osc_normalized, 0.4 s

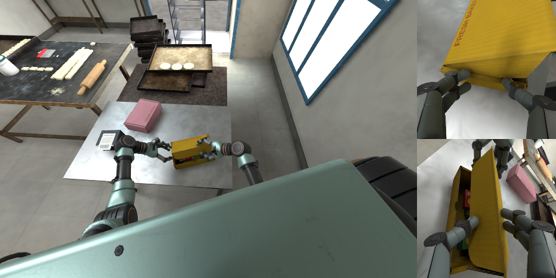R 444 -72 137, 49 65 -58, 77 -2 63, 35, tips 0 -21 145, 12 29 146, -12 33 147. L 495 100 84, -1 -67 -74, -99 -11 11, 50, tips 0 34 146, 12 -33 147, -12 -33 146. Base. Camera 113 -18 806, 49 -14 -86, -28 -96 0

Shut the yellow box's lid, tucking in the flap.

[-0.020, -0.001, -0.059, -0.002, -0.135, -0.002, 0.72, 0.000, 0.019, -0.007, 0.000, -0.034, -0.008, 0.000, -0.020, -0.003, -0.002, 0.005, 0.000, -0.004, -0.002, 0.006, 0.28, 0.000, 0.000, 0.000, 0.000, 0.000, 0.000, 0.000, 0.000, 0.000, 0.000, 0.000, 0.000]
